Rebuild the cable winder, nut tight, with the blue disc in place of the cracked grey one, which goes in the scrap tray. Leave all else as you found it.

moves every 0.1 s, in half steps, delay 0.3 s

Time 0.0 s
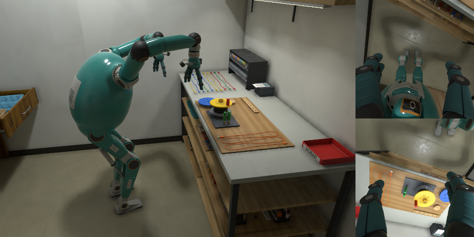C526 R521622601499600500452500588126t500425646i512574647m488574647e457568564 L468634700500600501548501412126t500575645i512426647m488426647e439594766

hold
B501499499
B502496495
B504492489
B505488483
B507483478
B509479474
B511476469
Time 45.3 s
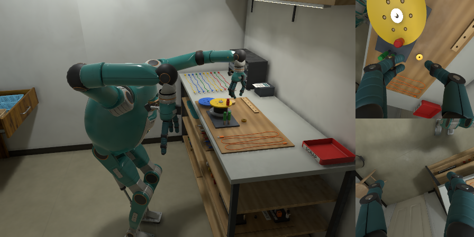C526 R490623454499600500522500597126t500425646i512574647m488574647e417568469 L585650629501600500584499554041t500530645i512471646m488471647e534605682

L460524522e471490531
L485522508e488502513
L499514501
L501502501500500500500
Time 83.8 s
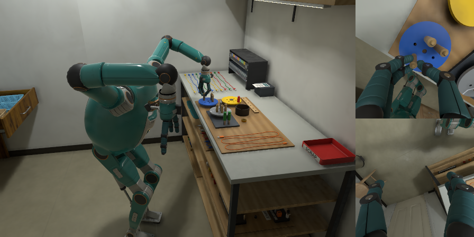C526 R490622454499600500522500597126t500425646i512574647m488574647e418568469 L544674693498600501565502424005t500512645i512489646m488490646e481587719

Lt500495498i500504498m500504498
L500500500500502500500t500499500i500501500m500501500
Lt500502500i500498500m500498500
L500498500t500503500i500497500m500497500
L500488500t500504500i500496500m500496500
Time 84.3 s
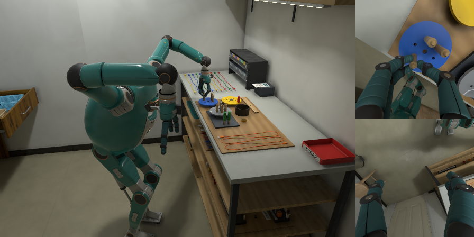C526 R490622454499600500522500597126t500425646i512574647m488574647e417568469 L544675693498600501565502424005t500512645i512489646m488490646e482588719

L500470497500498500500
L505440490500502500500t500501500m500496500
L511418477500508500500t500501500i500498500
L527432446500520500500
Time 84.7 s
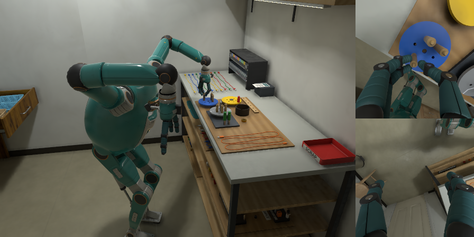C526 R490622454499600500522500597126t500425646i512574647m488574647e418568469 L544673693498600501565502424012t500516645i512486646m488487647e481587719

L542460418499532501500
L553484403499540501500
L556496400500542500500
L554502398499542499500e599546463
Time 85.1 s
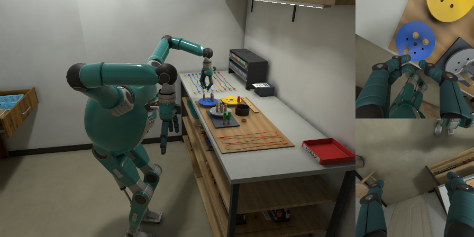C526 R490622454499600500523500597126t500425646i512574647m488574647e418568469 L548659685499600501557502418016t500517645i512484646m488483647e482587719

L554500396499542499500
L554500396499542499500
L553502397499542499500
L548502407499538499500
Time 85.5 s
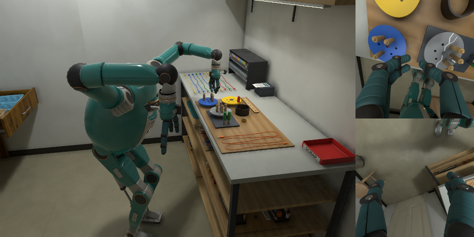C526 R490622454499600500522500597126t500425646i512574647m488574647e418568469 L560658663499600501529501404017t500517645i512483646m488483647e502598714

L542504420499532499500
L527512449500520500500
L513516478501508499500
hold
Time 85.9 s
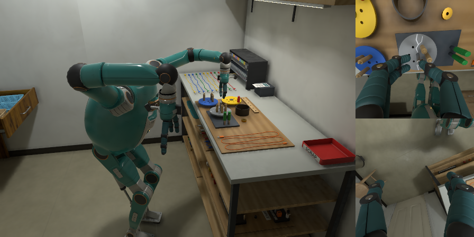C526 R491622454499600500522500597126t500425646i512574647m488574647e418568469 L571658642499600500500500400017t500517645i512483646m488483647e521606700

L499504501499500499500
hold
hold
hold
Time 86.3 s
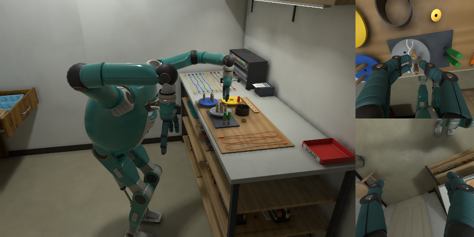C526 R490622454499600500522500597126t500425646i512574647m488574647e418568469 L573660637500600501493501400017t500517645i512483646m488483647e526608694

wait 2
L500514500
L501530499500502500500
L501544499
L501548501
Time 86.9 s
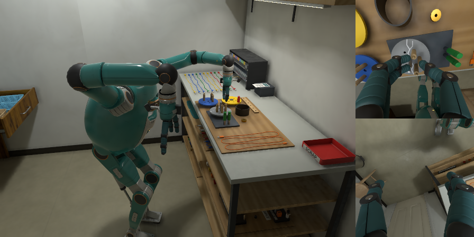C526 R490622454499600500522500597126t500425646i512574647m488574647e417568469 L573660637500600500494500400017t500517645i512483646m488483647e526608695

L500536500
L500518500
hold
hold
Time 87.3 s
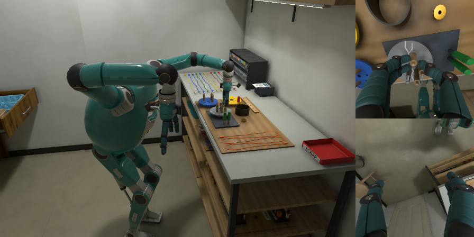C526 R490622454499600500522500597126t500425646i512574647m488574647e417568469 L573670637500600500493500400017t500517645i512483646m488483647e526612695

L500500500
hold
Lt500496500i500504500m500504500
Lt500495500i500505500m500505500
L500500500500498500500m500505500
Lt500495500i500505500m500505500
Lt500501500i500505500m500501500
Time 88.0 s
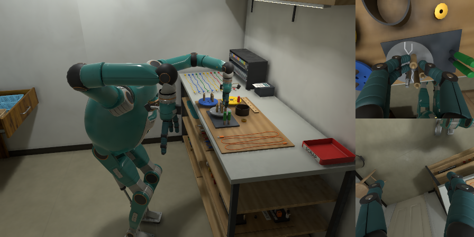C526 R490622454499600500522500597126t500425646i512574647m488574647e417568469 L573671637500600500493500400017t500517645i512484646m488483647e526613695

Lt500499500i500501500m500501500
L500498500t500495497i500503498m500504498
L500488500t500490496i500504497m500507497
L500470500500502500500
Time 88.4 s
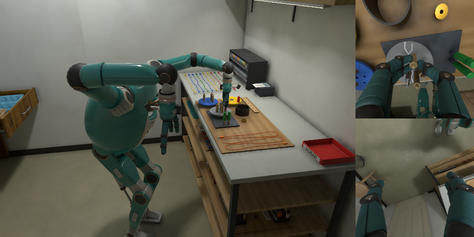C526 R490622454499600500522500597126t500425646i512574647m488574647e417568469 L573671637500600500494500400008t500513646i512489647m488488647e526613695

L500438500t500493497m500506498
L499412501i500504499e500458494
L495408507500498500500e497456497
L492420521500494500500t500493497m500507497
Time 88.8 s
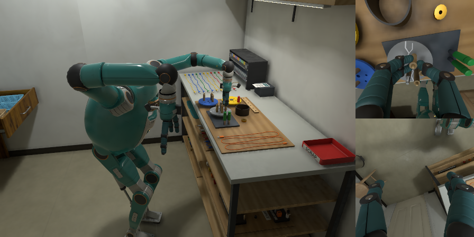C526 R490622454499600500522500597126t500425646i512574647m488574647e418568469 L573668637500600500493500400005t500512645i512489646m488489647e526611695

L480452553499486501500i500505498
L468480584499480501500
L460498602501476501500
L457500605501474501500t500492497i500505498
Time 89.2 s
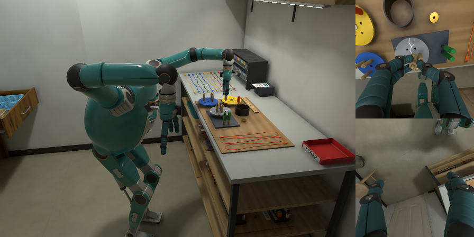C526 R490623454499600500522500597126t500425646i512574647m488574647e418568469 L572650639500600500495500400005t500511645i512489646m488488647e525604696

L458500604500474500500m500508497
L460500605500474500500
L460500605500474500500i500506498
L460500605500474500500
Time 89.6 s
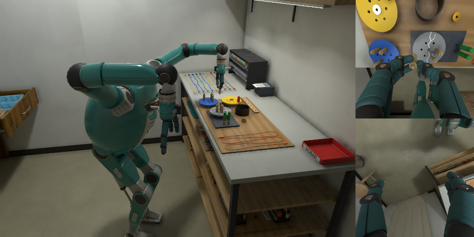C526 R490622454499600500522500597126t500425646i512574647m488574647e417568469 L565647659500600500512500401005t500511645i512490646m488489646e510599709

L460500602501474501500t500491497
L463508597501476501500m500509497
L473536569500482500500t500491496
L485566540500490500500
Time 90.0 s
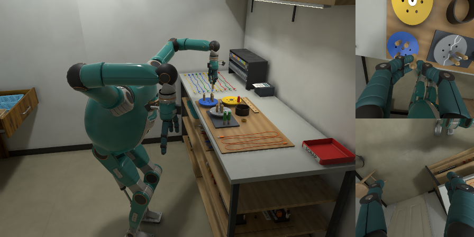C526 R490622454499600500522500597126t500425646i512574647m488574647e417568469 L556647682500600500531500405005t500511645i512490646m488489646e490591718

L495584515
L500584506
L500562500
L500534500
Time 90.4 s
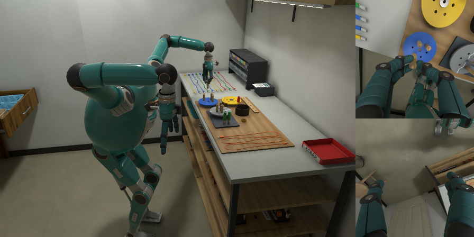C526 R490622454499600500523500597126t500425646i512574647m488574647e417568469 L551655697500600499543500410004t500511645i512490646m488488647e480586719

L501512499
hold
hold
L500500500
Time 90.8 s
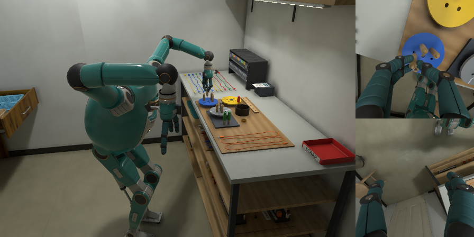C526 R490622454499600500522500597126t500425646i512574647m488574647e417568469 L550668698499600500543500410004t500511645i512490646m488488647e482587719

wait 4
L500508500503500503500
L501516499507500505500
L501526499
L501530499503500503500
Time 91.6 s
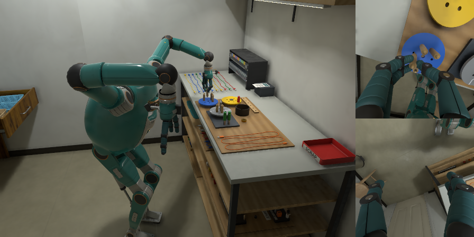C526 R490622454499600500523500597126t500425646i512574647m488574647e417568469 L550669698500600500543500410004t500511645i512490646m488488647e482587719

L500522500m500510496
L501510501
L500504500
hold
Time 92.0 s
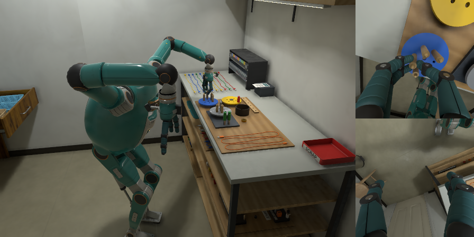C526 R490622454499600500522500597126t500425646i512574647m488574647e418568469 L551673697497600503543504410004t500511645i512490646m488488647e486590719

hold
hold
Lt500496498i500503499m500505498
L500500500500502500500t500501500i500501500m500501500
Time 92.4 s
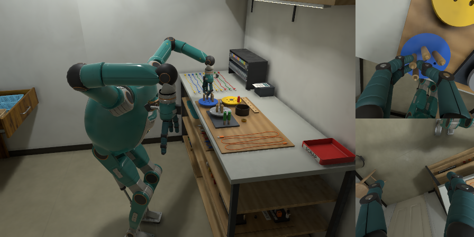C526 R490622454499600500522500597126t500425646i512574647m488574647e417568469 L551675698497600503543504410004t500511645i512490646m488488647e486590719

Lt500501500i500498500m500498500
L500498500t500502500i500497500m500497500
L500486500500498500500t500503500i500495500m500496500
L500468497t500503500m500497500
L501440489m500497500
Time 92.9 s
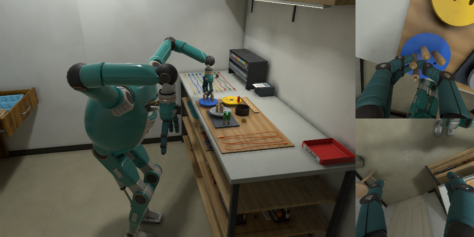C526 R490622454499600500522500597126t500425646i512574647m488574647e417568469 L551675698497600503543504410007t500513645i512489646m488488647e486590719

L503418473t500502500i500498500
L509432441499500499500m500499500
L515460409t500502500
L518484391497500500500
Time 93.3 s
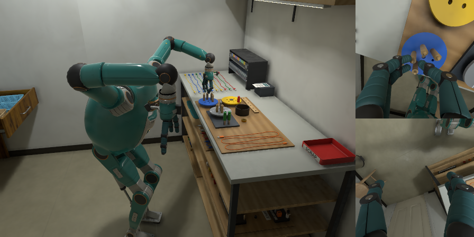C526 R490622454499600500522500597126t500425646i512574647m488574647e417568469 L551668697497600503543504410014t500516645i512485646m488484647e485589719

L518496385497502500500
L518502385499502499500e572532476
L518500385497500497500e579530465
L518498382e582530457
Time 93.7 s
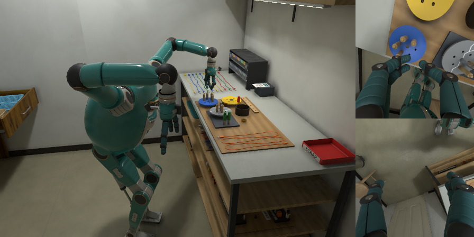C526 R490622454499600500523500597126t500425646i512574647m488574647e417568469 L553658679498600502543503410017t500518645i512484646m488483647e491592718

L517502386497502500500
L516502395
L514506410
L509512444499500499500
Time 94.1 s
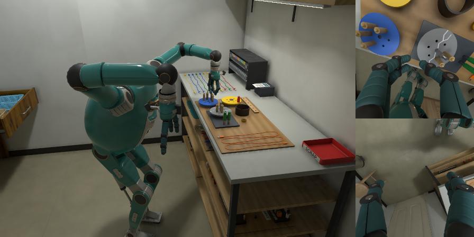C526 R490622454499600500523500597126t500425646i512574647m488574647e417568469 L557658654499600501543501410017t500518645i512484646m488483647e508599710

L504516475
hold
L500504500
hold
